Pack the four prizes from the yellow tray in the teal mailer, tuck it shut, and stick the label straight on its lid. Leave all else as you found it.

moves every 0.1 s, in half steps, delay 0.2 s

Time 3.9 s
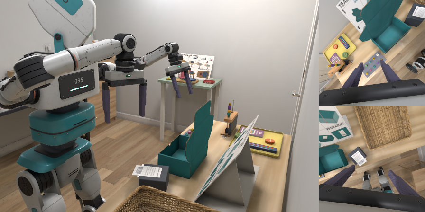C519 R470590472500600497416498446128e413540429 L537605598532592478412521458065e463579653

R513464450506530494500 L522522510514532478500
R511474467503522495500 L515518510512522486500
R506484485502512496500 L508510506508510493500
hold
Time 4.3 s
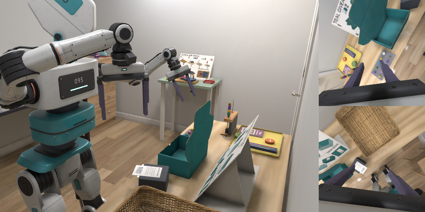C519 R472582456504600500404503472128e406537425 L543610600543587475410541488060e462594651

hold
L500500500
hold
B500500504
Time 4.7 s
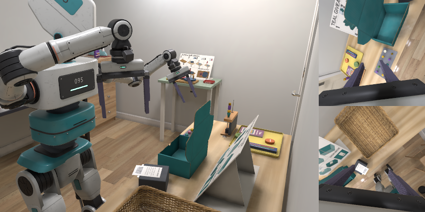C519 R473580455505600501403505478128e405537424 L544611601545586476411545493060e461595651

L500500500 B500500511
B500500520
R501500503 B500500528
L499500502 B500500536
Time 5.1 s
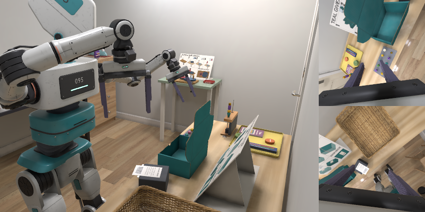C519 R475580457505600501403505475128e407537425 L542611604545586477411544491060e460595652

B500500543
R502500501 L499500502 B500500550
B500500556
L499502502 B500500561
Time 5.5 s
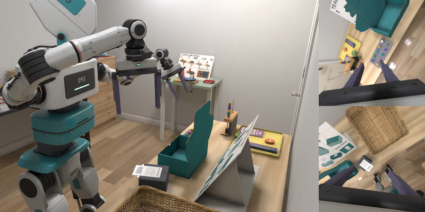C519 R484580468505600502407505464128e419537428 L534611623548586483413544481060e447595659

B500500567
R499500502 L499500502 B500500572
B500500575
B500500578
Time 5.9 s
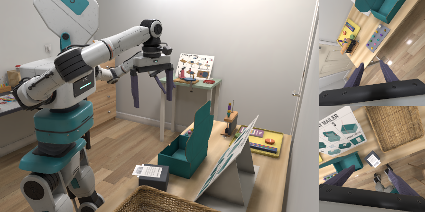C519 R496580489504600503415505447128e439537437 L515611651550586492418545464060e424596669

B500500580
B500500582
B500500582
B500500582
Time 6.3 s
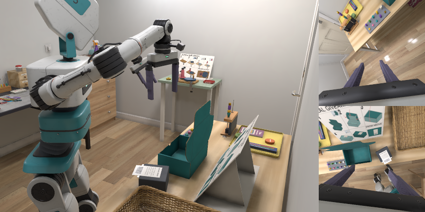C519 R505580518504600503430505428128e462537453 L485611679551586504429545446060e393596675

B500500581
B500500579
B500500576
B500500572
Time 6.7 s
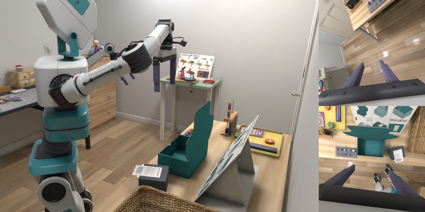C519 R507580549503600504450505413128e481537476 L447611700548586517445544430060e359596673

B500500568
B500500563
B500500558
B500500552
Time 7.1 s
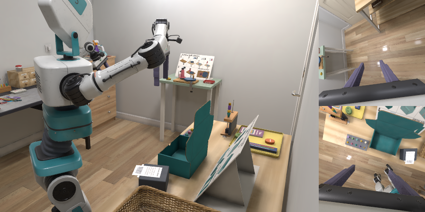C519 R502580576502600505470505405128e493537499 L411611710543586527461545419060e330596665

B500500545
R501500498 L503500499 B500500537
B500500530
B500500522
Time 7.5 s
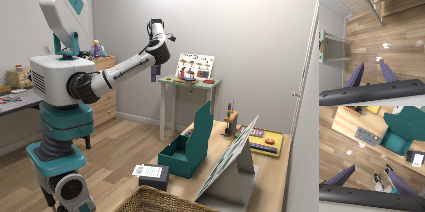C519 R495580593501600505485505401128e498537517 L385611712539586533474544414060e310596655

B500500514
R501500498 L502500501
B504500501
B512500500
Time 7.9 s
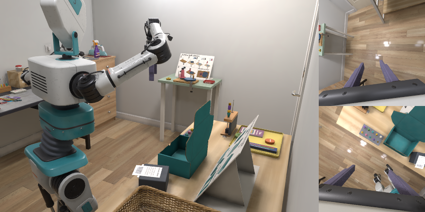C519 R492580600501600505491505401128e499537525 L375611712537586535479544413060e302595649

L502500501 B522500500
B531500500
R504502502 B540500500
B547500500
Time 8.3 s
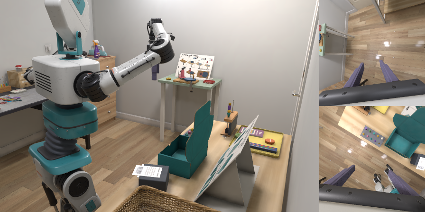C519 R497580604501600505491505401128e503537529 L380611717537586535479545413060e306595653

B554500500
B559500500
B563500500
B566500500
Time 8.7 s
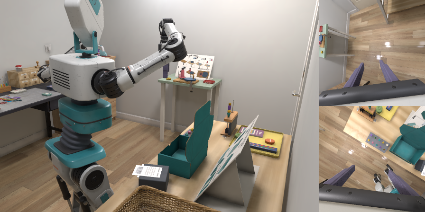C519 R512580619501600505491505401128e517537542 L396611732537586535479545413060e320595667

B568500500
B569500500
B568500500
B565500500
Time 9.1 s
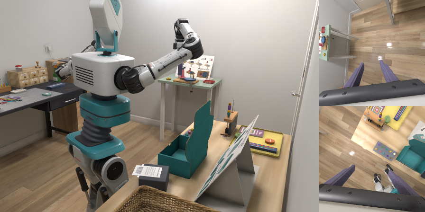C519 R534580639501600505491505401128e538537562 L417611752537586535479544413060e341595687

B562500499
B557500499
B552500500
B545500500
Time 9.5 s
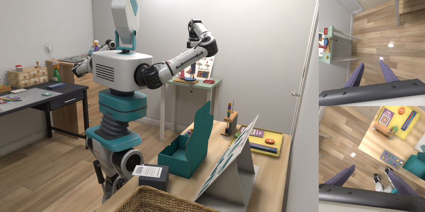C519 R554580659501600505491505401128e559537582 L438611772537586535478544413060e362595707

B537500500
B528500500
B520500500
B511500500
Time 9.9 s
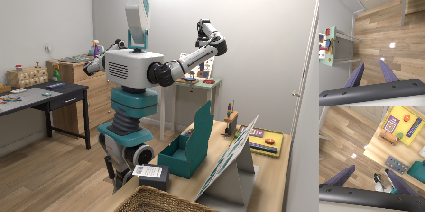C519 R568580672501600505491505401128e574537596 L451611785536586535478544413060e377595721

B503500499
B500500494
B500500486
B502500478
